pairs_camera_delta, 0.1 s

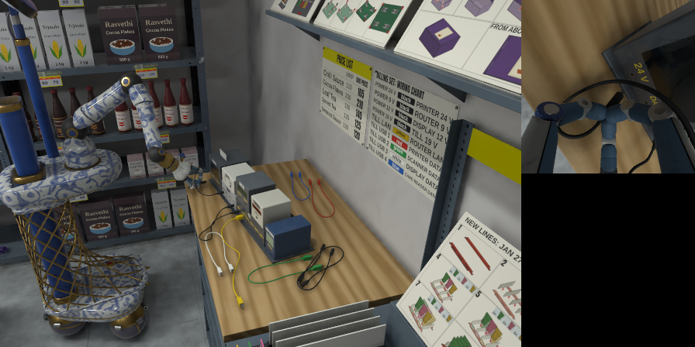R -278 42 1888, 63 49 60, 70 -3 -72, 0, tips 0 -10 134, 5 2 132, -8 5 134. Base. Camera 1790, -2 -89 -46

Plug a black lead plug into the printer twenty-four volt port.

position x=+5 y=-2 z=+4 rotation rx=+0.2 ry=+1.1 rz=+0.1 grip=-1 thumb thumb_x=+0 thumb_y=+14 thumb_z=-10 index index_x=-15 index_y=-8 index_z=-13 middle middle_x=+19 middle_y=-12 middle_z=-17 | base forward=+0 left=+0 turn_left=+0.0
